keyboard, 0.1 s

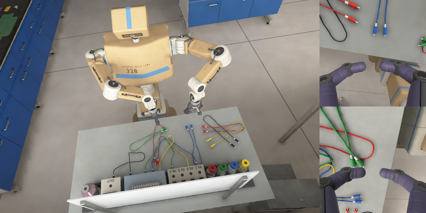R -123 1232 712, 14 99 2, -12 0 99, 22, tips 0 -20 130, 0 19 131. L 119 1141 713, -5 99 13, -93 0 -35, 21, tips 0 19 130, 0 -19 131. Base. Camera 1312, -7 83 56, 100 9 0

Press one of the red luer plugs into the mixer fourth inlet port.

R> a2 f15
